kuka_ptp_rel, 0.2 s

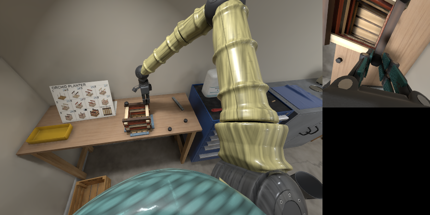R joints 127 26 25 101 124 46 144, 759 -232 183, 0 -1 -100, 97 -23 0, 26. Torso joints 792. Base. Head -27 46. Camera 122 -37 781, 62 -32 -72, -45 -89 0

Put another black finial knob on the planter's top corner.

PTP_REL {A1 -1.83, A2 2.81, A3 3.92, A4 -0.03, A5 -4.44, A6 3.15, A7 -21.28}
GRIP(40.4)
